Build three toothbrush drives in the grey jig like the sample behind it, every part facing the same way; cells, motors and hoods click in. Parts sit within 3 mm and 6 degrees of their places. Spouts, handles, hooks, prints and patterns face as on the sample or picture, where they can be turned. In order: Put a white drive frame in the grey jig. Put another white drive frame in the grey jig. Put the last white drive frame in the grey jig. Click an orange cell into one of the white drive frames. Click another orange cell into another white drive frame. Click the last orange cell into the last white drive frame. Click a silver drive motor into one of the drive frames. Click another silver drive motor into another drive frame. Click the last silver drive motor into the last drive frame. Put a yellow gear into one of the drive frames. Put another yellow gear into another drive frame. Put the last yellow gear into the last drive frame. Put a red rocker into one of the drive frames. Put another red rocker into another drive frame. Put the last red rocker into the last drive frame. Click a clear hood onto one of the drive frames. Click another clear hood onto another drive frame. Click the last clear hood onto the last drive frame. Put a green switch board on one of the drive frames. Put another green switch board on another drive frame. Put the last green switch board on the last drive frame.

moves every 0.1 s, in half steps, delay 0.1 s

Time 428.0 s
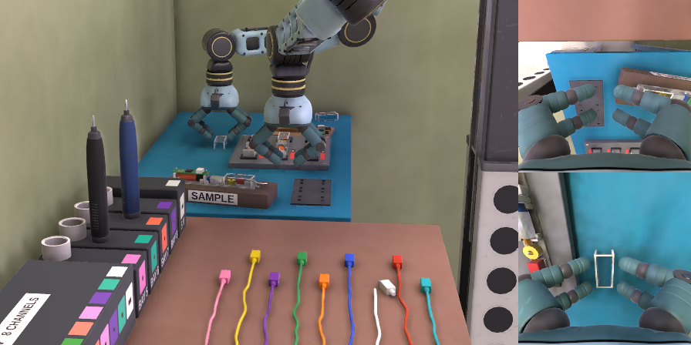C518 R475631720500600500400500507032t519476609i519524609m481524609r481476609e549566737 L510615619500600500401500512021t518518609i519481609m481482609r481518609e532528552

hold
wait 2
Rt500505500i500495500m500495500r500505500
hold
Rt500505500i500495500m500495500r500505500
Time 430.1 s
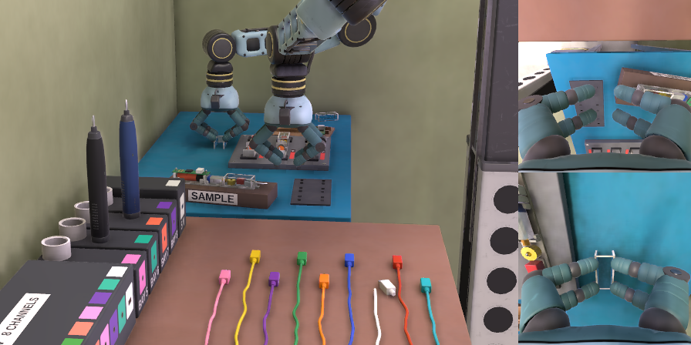C518 R475632720500600500400500507013t518486609i519515609m481515609r481485609e549566737 L511615619500600500401500512021t518518609i519481609m481482609r481518609e532528553

R542462490
R565446481500502500500
R583454477
R589474474500504500500
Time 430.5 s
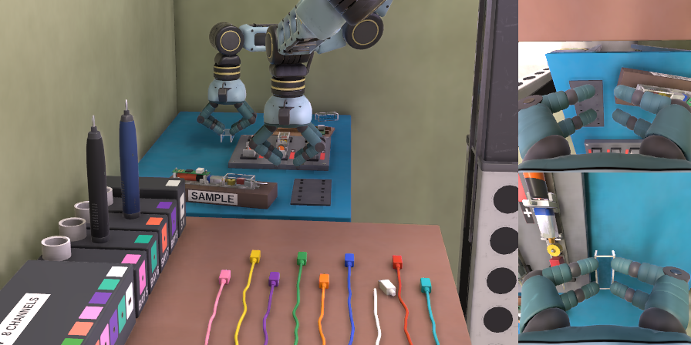C518 R483625718499600500400499507013t518486609i519515609m481515609r481485609e559569739 L510615619500600500401500512021t518518609i519481609m481482609r481518609e532528552

R573496479
R549510486
R526514493
R512512498
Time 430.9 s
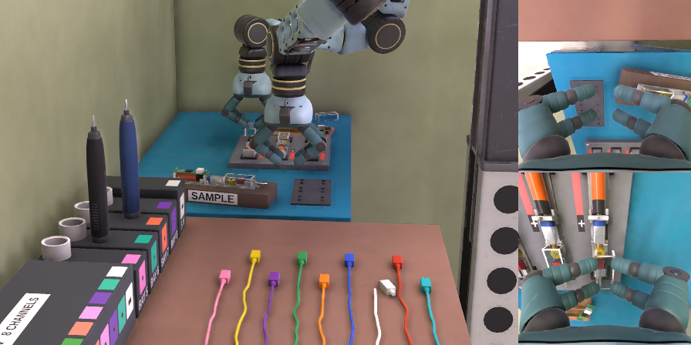C518 R494623715499600500400499509013t518486609i519515609m481515609r481485609e567570740 L511615619500600500401500512021t518518609i519481609m481482609r481518609e532528552

R504508500500500498500
hold
hold
hold
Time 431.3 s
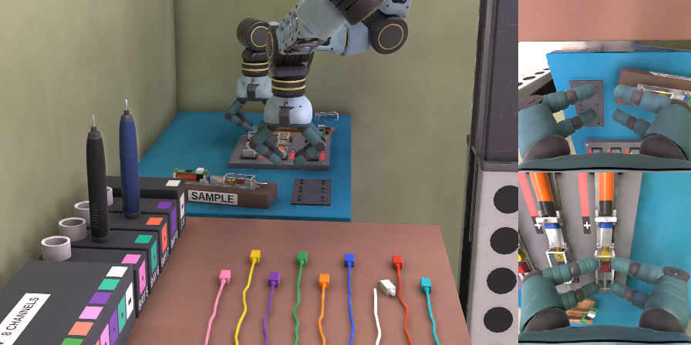C518 R495625715500600500400500509013t518486609i519515609m481515609r481485609e567570740 L511615619500600500401500512021t518518609i519481609m481482609r481518609e532528553

hold
R502504500
R500506500500502500500
R500508500
R500510502500502502500
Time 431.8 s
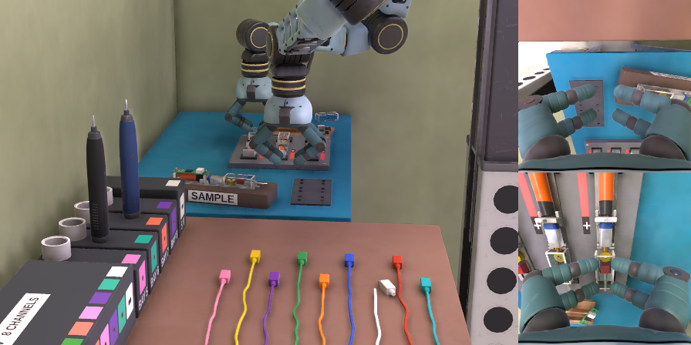C518 R495625715500600500400500509013t518486609i519515609m481515609r481485609e567571740 L511615619500600500401500512021t518518609i519481609m481482609r481518609e532528553

R502512502
R502514502
R502512500
R502508500
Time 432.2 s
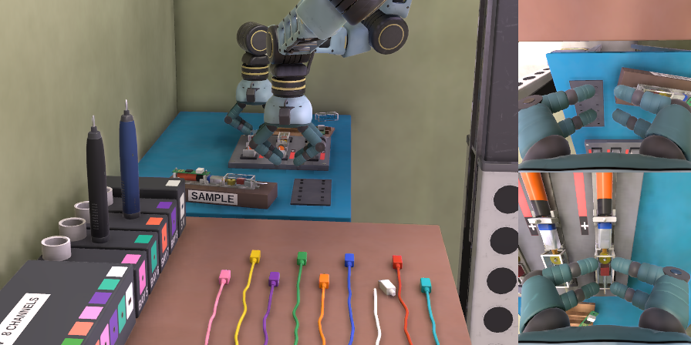C518 R495627715500600500400500510013t518486609i519515609m481515609r481485609e568571740 L511615619500600500401500512021t518518609i519481609m481482609r481518609e532528553

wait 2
R502508500
R502512500
R502520500
R502526500
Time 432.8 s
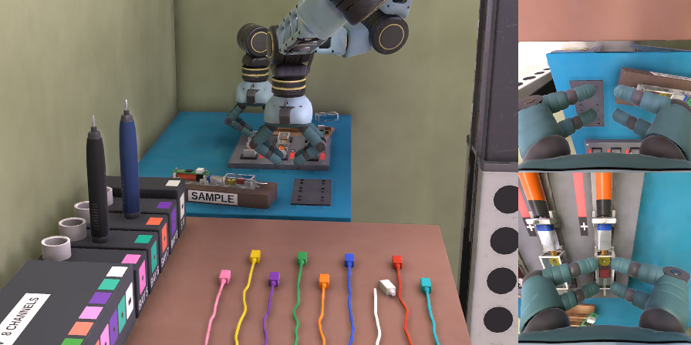C518 R495627715499600500400499510013t518486608i519515609m481515609r481486608e568571740 L511615619500600500401500512021t518518609i519481609m481482609r481518609e532528553

R502528500
R502528500
R502528500
hold
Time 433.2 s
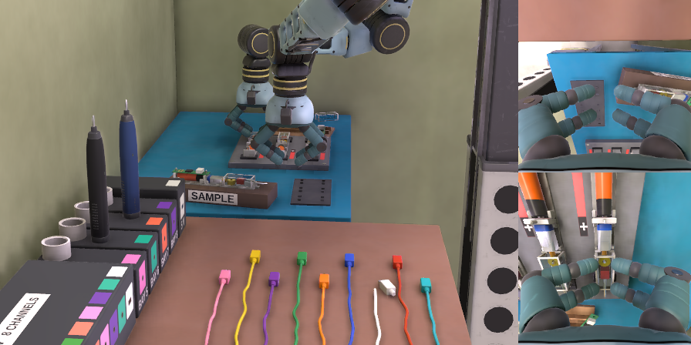C518 R495628715499600500401499510013t518486607i519515607m481515607r481486607e568571740 L511615618500600500401500512021t518518609i519481609m481482609r481518609e532528553

hold
R502522500t500503499i500496498m500496498r500504498
R502518500t500500501i500500501m500500501r500500501
R502510500t500498500i500502500m500502500r500498500
R502502500t500495501i500504501m500504501r500495501
R502498500t500491501i500508501m500508501r500491501
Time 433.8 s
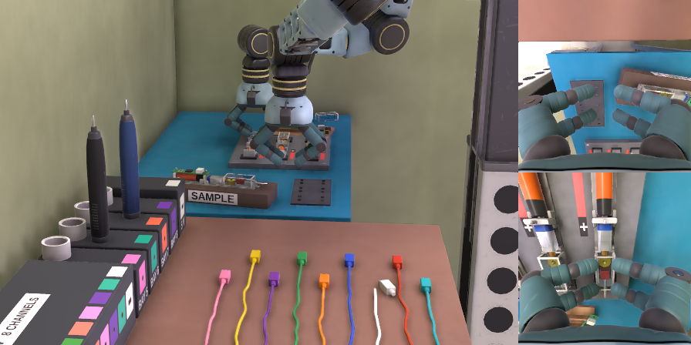C518 R495628715499600500400499510016t518484607i519516606m481516606r481484607e568571740 L511615619500600500401500512021t518518609i519481609m481482609r481518609e532528552

R502496500t500491502i500510503m500510503r500491502
Rt500495502i500506502m500506502r500495502
Rt500498501i500502501
R500500502r500499501
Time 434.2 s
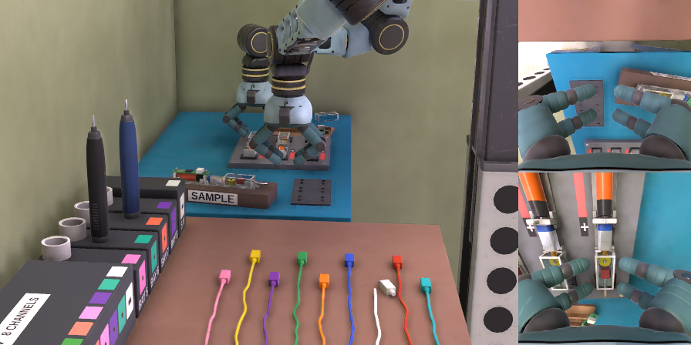C518 R495628715499600500400499510032t518476609i519524609m481524609r481477608e568571740 L511615619500600500401500512021t518518609i519481609m481482609r481518609e532528552

hold
hold
R502488500
R502472500500500498500
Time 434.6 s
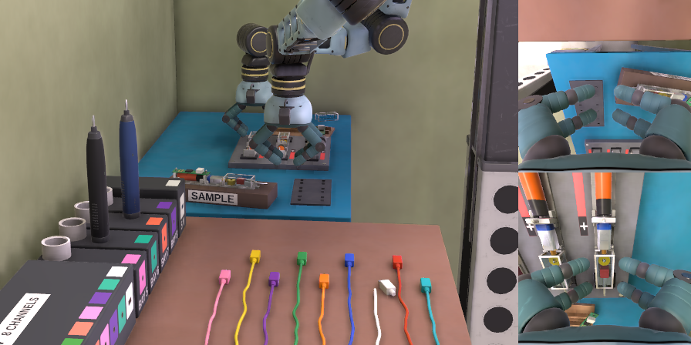C518 R495627715500600500400500510032t518476609i519524609m481524609r481476609e568571740 L510615619500600500401500512021t518518609i519481609m481482609r481518609e532528552

R502452500
R502440500
R502448500
R502464500
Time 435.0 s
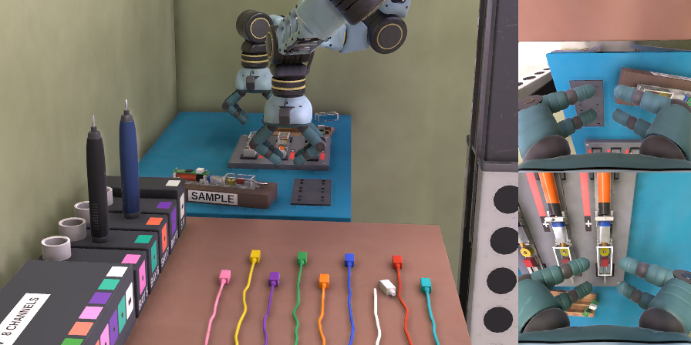C518 R495619715500600500400500510032t518476609i519524609m481524609r481476609e567570740 L511615619500600500401500512021t518518609i519481609m481482609r481518609e532528553

R502482500
hold
hold
hold
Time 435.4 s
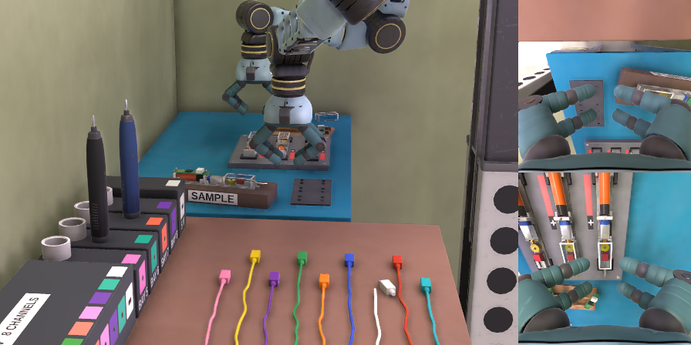C518 R495615715500600500400500510032t518476609i519524609m481524609r481476609e566570741 L511615619500600500401500512021t518518609i519481609m481482609r481518609e532528553

hold
Rt500495507i500505507m500505507r500495507
Rt500483518i500518518m500518518r500482518
Rt500470520i500532521m500532521r500468521
Rt500467513i500532515m500532515r500468515
Rt500479505i500526505m500525505r500474505
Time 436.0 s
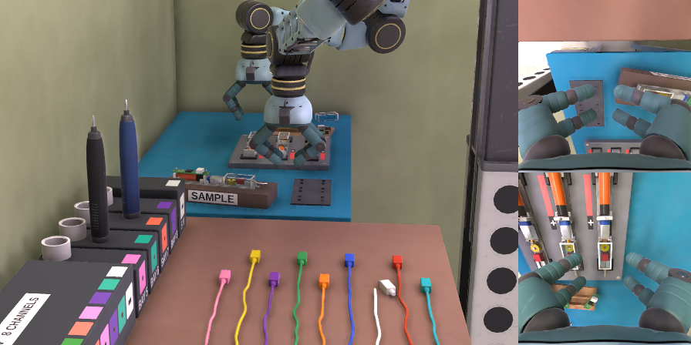C518 R495615715500600500400500510079t518452629i519547629m481547629r481453629e566570740 L511615619500600500401500512021t518518609i519481609m481482609r481518609e532528552

hold
Rt500495500i500506500
Ri500502500r500498500
R502502502t500504499i500493500m500493500r500507500
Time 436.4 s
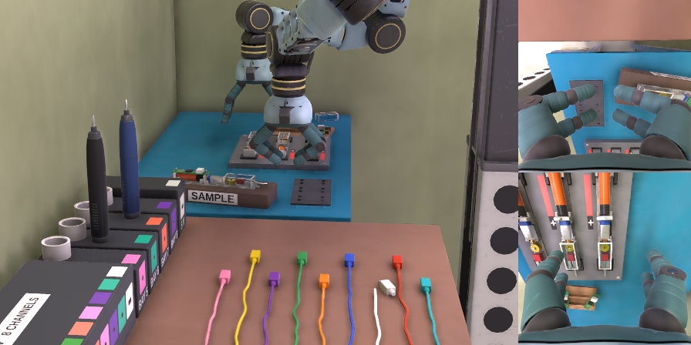C518 R495615715500600500400500510112t518435631i519566631m481566631r481434631e566570740 L511615619500600500401500512021t518518609i519481609m481482609r481518609e532528553

R504502506500504500500t500512500i500488500m500487500r500513500
R511500516500508500500t500512500i500488500m500487500r500512500
R528496541500520500500t500512500i500489500m500488500r500512500e533500525
R549492570500534502500t500511500i500489500m500488500r500512500
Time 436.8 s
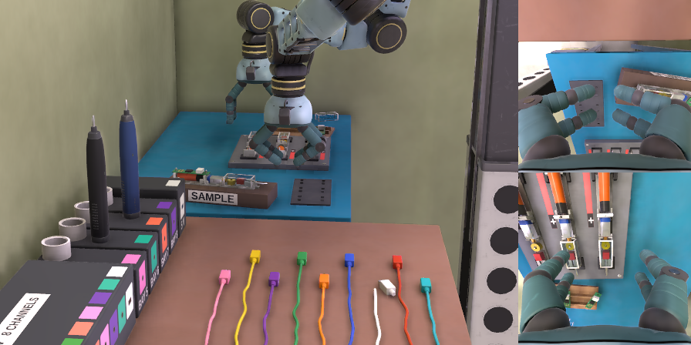C518 R497615717500600500401500515089t518448631i519553631m481552631r481447631e568570742 L510615619500600500401500512021t518518609i519481609m481482609r481518609e532528552

R570492601500548500500t500511500i500489500m500488500r500512500
R585490623500560500500t500511500i500489500m500488500r500512500
R594494634502566500500t500511500i500489500m500488500r500512500
R596498638502570500500t500512500i500489500m500488500r500512500
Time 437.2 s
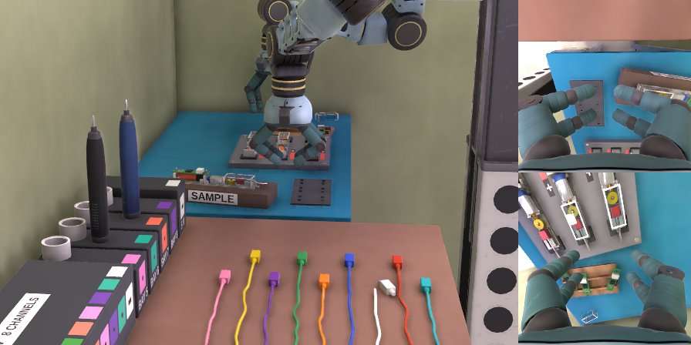C518 R508613734500600499409500542065t518460631i519542631m481539631r481460631e580569747 L511615619500600500401500512021t518518609i519481609m481482609r481518609e532528552

R596504638502570498500t500512500i500488500m500488500r500512500
R596510638502570498500t500511500i500488500m500489500r500511500
R596516636502570498500t500506500i500493500m500495500r500505500
R594520632502568498500t500503500i500494500m500496500r500505500
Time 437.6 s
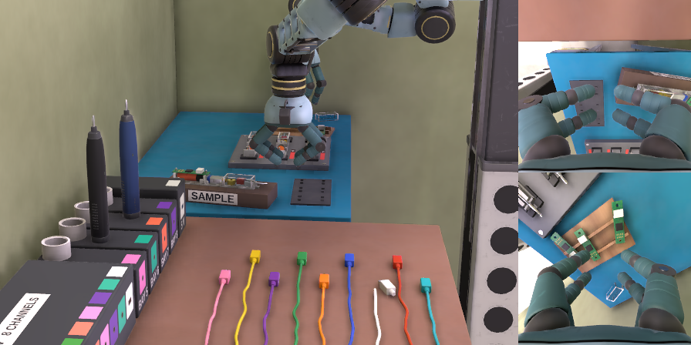C518 R524613758500600499434500575037t518475631i519528631m481526631r481473631e598565749 L511615619500600500401500512021t518518609i519481609m481482609r481518609e532528552

R583524619502562498500t500503499i500496499m500496499r500505499
R568524597502552498500t500501500i500497500m500498500r500502500
R547528566502536498500
R528528539502520500500t500499500i500499500
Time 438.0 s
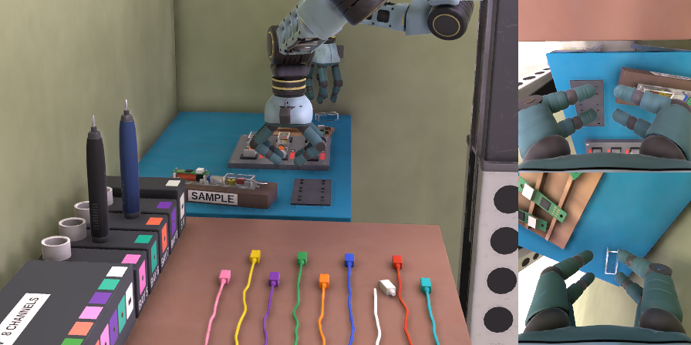C518 R538617778500600499465501594031t518477631i519524631m481523631r481477631e607563746 L511615619500600500401500512021t518518609i519481609m481482609r481518609e532528552

R513526517502510500500
R504520506
hold
hold
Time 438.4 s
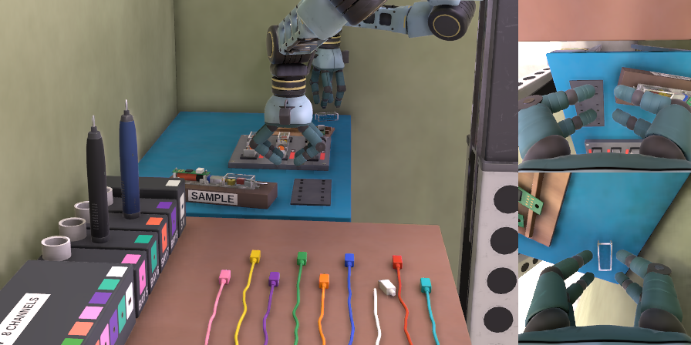C518 R540621781500600500471500596031t518476631i519523631m481523631r481476631e607563745 L511615619500600500401500512021t518518609i519481609m481482609r481518609e532528552

hold
hold
R502512500
R500522500
R500534500
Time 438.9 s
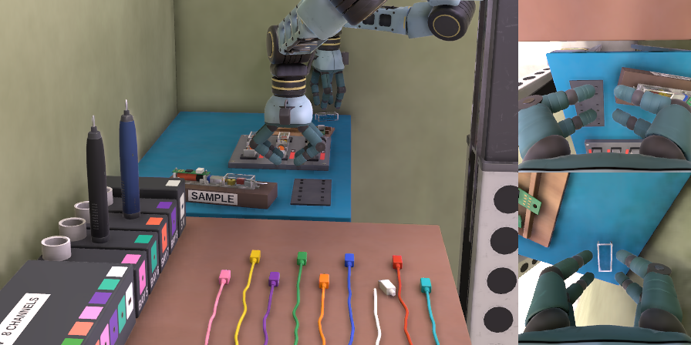C518 R540622781500600500471500596031t518476631i519523631m481523631r481476631e607563745 L511615619500600500401500512021t518518609i519481609m481482609r481518609e532528552

R500540500
R500534500
R500524500
R500514498
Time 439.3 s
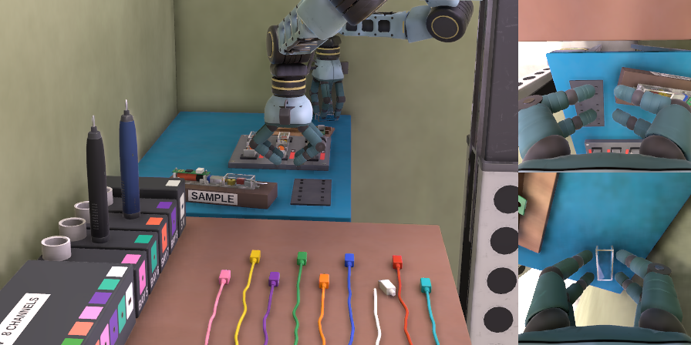C518 R540628781500600500471500596031t518476631i519523631m481523631r481476631e606564744 L511615619500600500401500512021t518518609i519481609m481482609r481518609e532528552

hold
hold
hold
Rt500505500i500495500m500495500r500506500
hold
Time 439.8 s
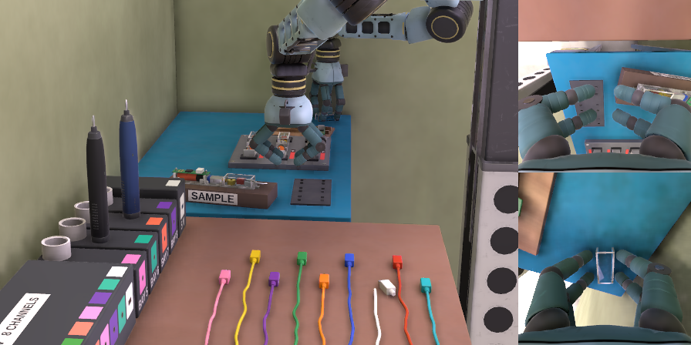C518 R540629781500600500471500596029t518478631i519523631m481522631r481477631e606564744 L511615619500600500401500512021t518518609i519481609m481482609r481518609e532528552

Rt500505500i500495500m500495500r500506500
Rt500505500i500495500m500495500r500506500
Rt500501500i500499500m500498500r500502500
Rt500504498i500493497m500492497r500508497
Rt500508497i500486495m500486495r500514495
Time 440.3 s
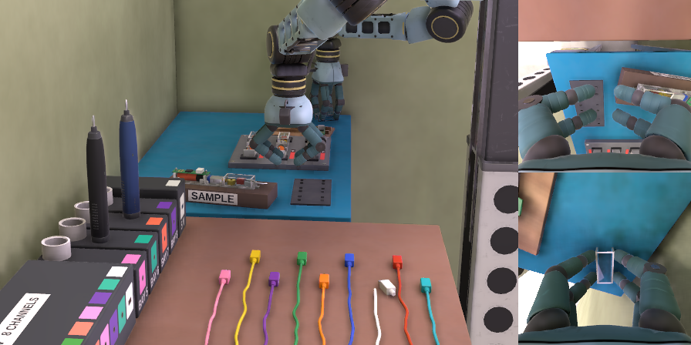C518 R540629781500600500471500596021t518482631i519519631m481519632r481482632e606564744 L511615619500600500401500512021t518518609i519481609m481482609r481518609e532528552

Rt500510496i500483493m500483493r500517493
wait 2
R500492494502496500500
R497478482502490500500
R494454452500476500500
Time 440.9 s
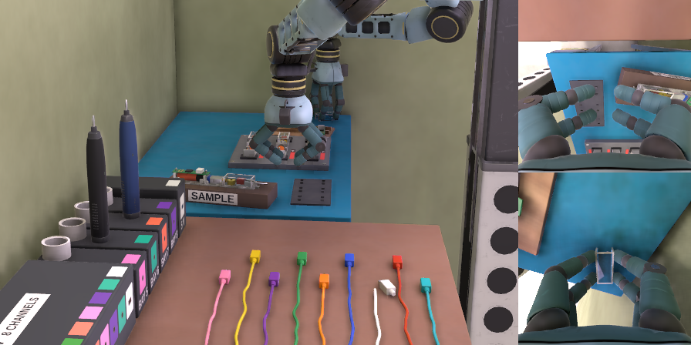C518 R540628781500600501470500595018t518483630i519518631m481518631r481483631e606564744 L511615619500600500401500512021t518518609i519481609m481482609r481518609e532528552

R489438418500460500500
R483444383500442500500
R478460359500430498500
R473478343498424498500
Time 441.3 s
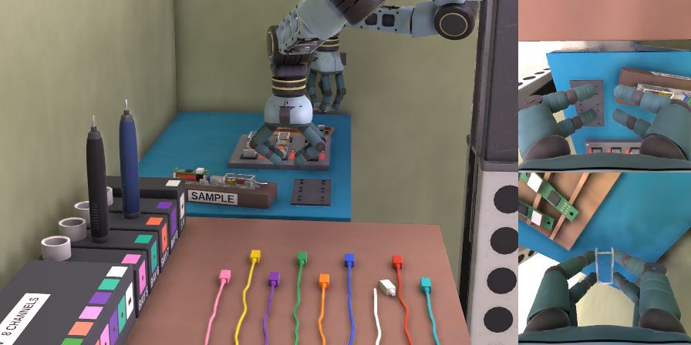C518 R538619769500600501451499587018t518483630i519518631m481518631r481483631e610562743 L511615619500600500401500512021t518518609i519481609m481482609r481518609e532528552

R471492337498422498500
R469504335496420500500
R471512335496420500500
R471518343496424500500
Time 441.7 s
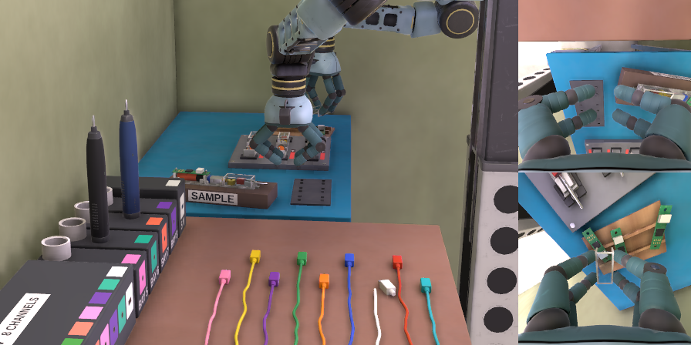C518 R532617738500600502414499551018t518483630i519517631m481518631r481483631e607563745 L511615619500600500401500512021t518518609i519481609m481482609r481518609e532528552

R474520359498432500500
R482520393498450500500
R487518428498466500500
R494516462498482500500
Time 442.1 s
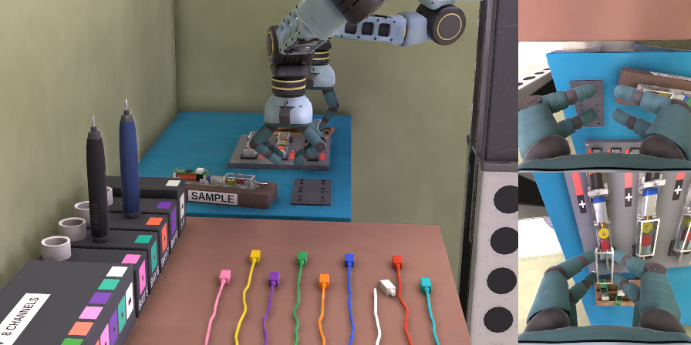C518 R528619716500600502402500518018t518483630i519517631m481518631r481483631e599567743 L511615619500600500401500512021t518518609i519481609m481482609r481518609e532528552

R497512484
R500510496
hold
hold
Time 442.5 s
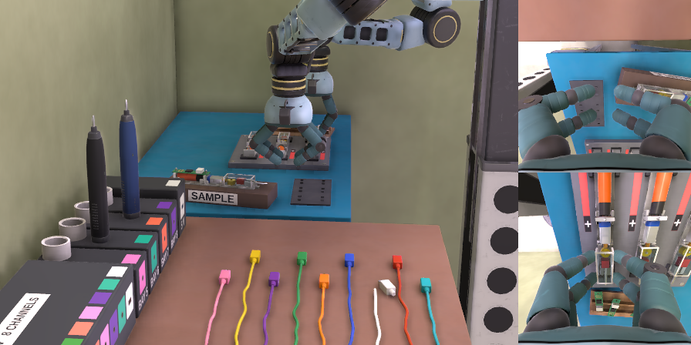C518 R527621712500600501401500510018t518483630i519517631m481518631r481483631e597568742 L511615619500600500401500512021t518518609i519481609m481482609r481518609e532528552

hold
hold
R502504502
R500508502
R500510502
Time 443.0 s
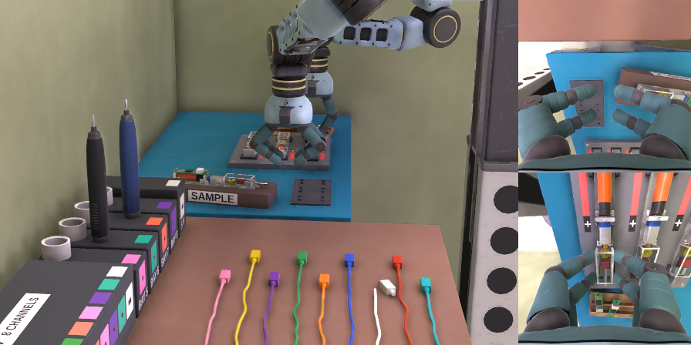C518 R527622712500600501401500510018t518483630i519517631m481518631r481483631e597568742 L511615619500600500401500512021t518518609i519481609m481482609r481518609e532528552

R500512500
R500512500
R500514500
R502512500
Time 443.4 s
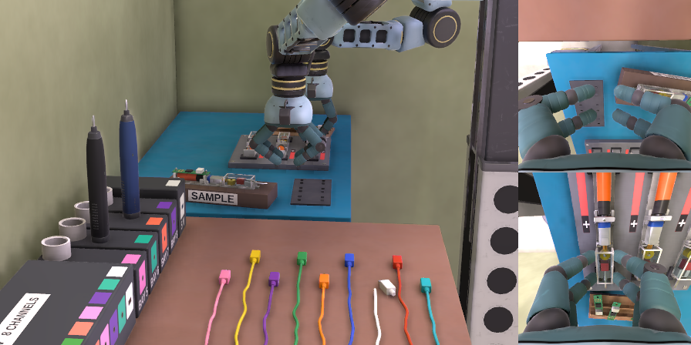C518 R527624712500600501401500510018t518483630i519517631m481518631r481483631e597568742 L511615619500600500401500512021t518518609i519481609m481482609r481518609e532528552

R502510500
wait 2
Rt500507498i500489496m500488496r500513495
Rt500502500i500496499m500496499r500504499
Rt500499500i500501500m500501500r500499500
Rt500497500i500503500m500503500r500497500
Ri500503500m500503500r500497500
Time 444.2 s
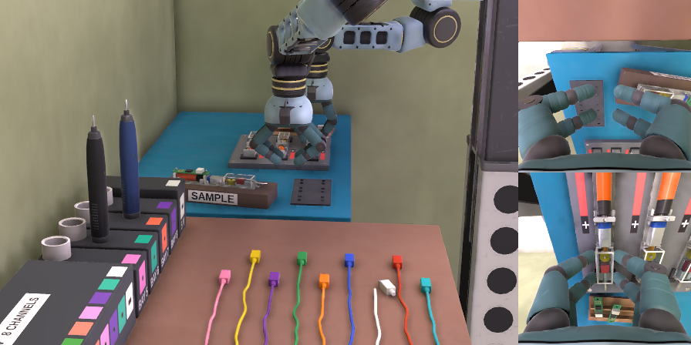C518 R527625712500600501401500510022t518481631i519519631m481519631r481481631e597568742 L511615619500600500401500512021t518518609i519481609m481482609r481518609e532528552

Rt500498500
Rr500497500
Rt500499500m500501500r500498500
R500500502t500499500i500501500
R502494506504500500500
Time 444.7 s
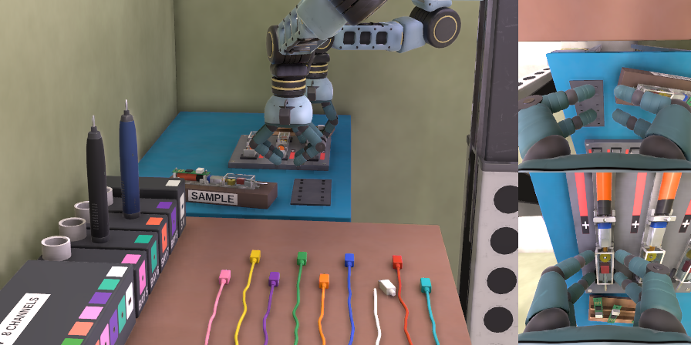C518 R527625712500600501401500510026t518479631i519521631m481522631r481478631e597568742 L511615619500600500401500512021t518518609i519481609m481482609r481518609e532528552

R502488512508500500500
R503482516514500499500
R503478518516500499500
R503480518516500499500
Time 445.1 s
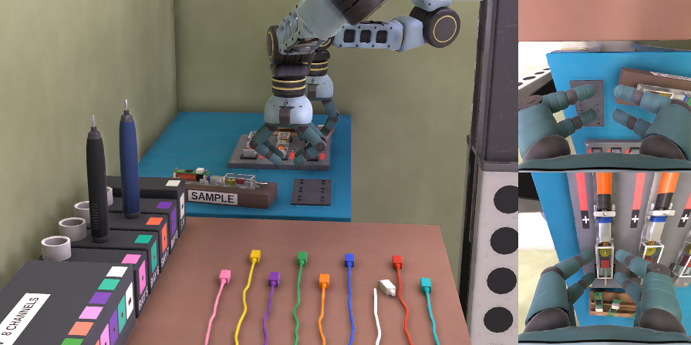C518 R527623713500600505401500510028t518478631i519522631m481522631r481478631e597568743 L511615619500600500401500512021t518518609i519481609m481482609r481518609e532528552

R503486516514500497500
R502494510
R502498506
hold
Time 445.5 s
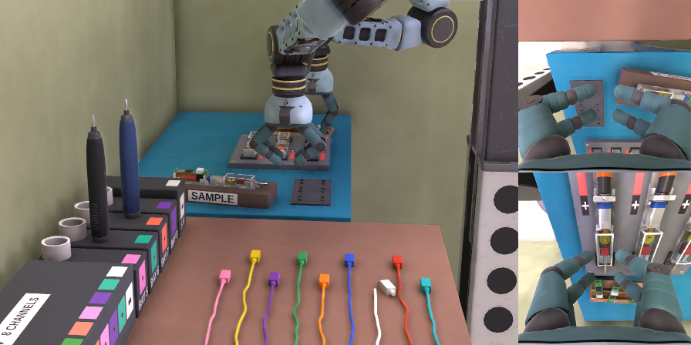C518 R528620716501599513401500510028t518478631i519522631m481522631r481478631e595568743 L511615619500600500401500512021t518518609i519481609m481482609r481518609e532528552

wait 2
Rt500504500i500495500m500495500r500506500
R500504500
Rt500504500i500495500m500495500r500506500
Rt500504500i500495500m500495500r500506500
